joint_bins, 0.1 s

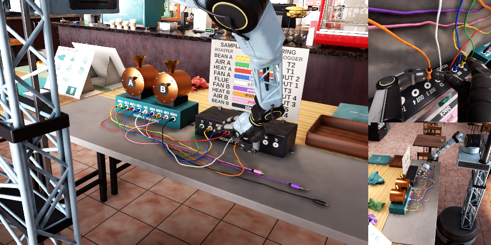R joints 76 102 47 83 -39 29 -124, 628 -266 53, 34 54 -77, -8 84 54, 6, tips 0 -17 158, 30 94 177, 0 13 160, -30 94 177. Torso joints 826. Base. Camera -429 -820 586, 73 58 -36, 63 -78 3

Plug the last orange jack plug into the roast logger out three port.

128 128 128 128 128 128 128 0 128 126 129 128 128 128 128 130 130 128 128 128 128 128 128 128
